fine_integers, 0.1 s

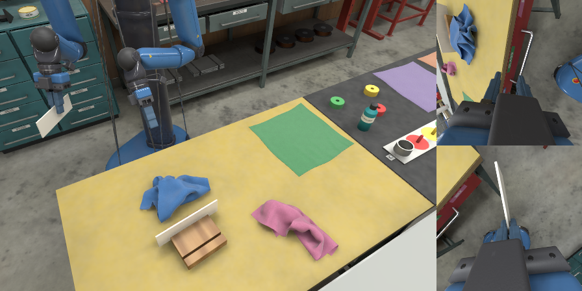R 387 -140 935, 41 0 -91, 0 -100 0, 8. L 370 176 886, 47 33 -82, -67 -47 -57, 36. Base. Camera 1080 481 1564, -68 -7 -73, -11 99 0
38716,-13955,93526,-30727,-43,-6522,760,37040,17585,88633,-22844,11887,-3742,3583,0,0,0

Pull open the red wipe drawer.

38776,-13945,93508,-30735,-42,-6512,0,37148,17637,85453,-22850,11894,-3737,3583,-22,5,-6
